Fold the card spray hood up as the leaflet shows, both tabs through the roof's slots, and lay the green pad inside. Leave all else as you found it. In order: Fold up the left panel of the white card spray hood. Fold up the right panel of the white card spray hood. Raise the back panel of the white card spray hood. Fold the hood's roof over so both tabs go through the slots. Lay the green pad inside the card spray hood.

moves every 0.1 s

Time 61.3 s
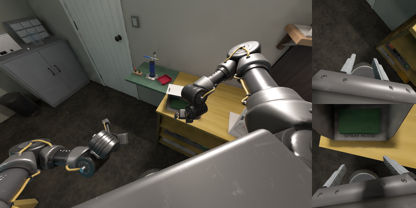C551 R547645337501594534600500496110e587550347 L452639302493590543599500516050e387603273

done
